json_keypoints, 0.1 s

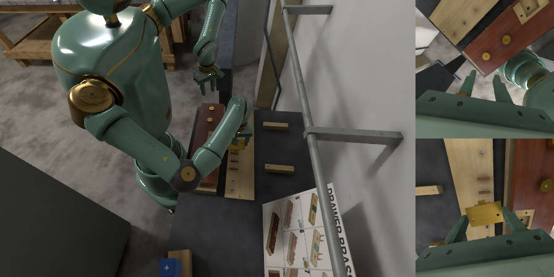R 464 -99 112, 0 0 -100, -99 -17 0, 75. L 316 138 182, 0 0 -100, -79 -61 0, 38. Base. Camera 451 -567 811, -13 56 -82, 99 14 -6
{"right": {"points": [464.0, -98.7, 232.2, 511.4, -90.9, 112.3, 417.5, -106.8, 112.0]}, "left": {"points": [315.9, 137.7, 302.4, 292.7, 120.2, 182.4, 339.0, 155.8, 182.5]}, "base": [0.0, 0.0, 0.000]}

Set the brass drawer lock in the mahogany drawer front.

{"right": {"points": [448.2, -80.4, 233.1, 484.7, -58.4, 113.2, 412.6, -102.3, 113.0]}, "left": {"points": [315.8, 137.9, 302.4, 292.7, 120.4, 182.3, 339.0, 156.0, 182.4]}}
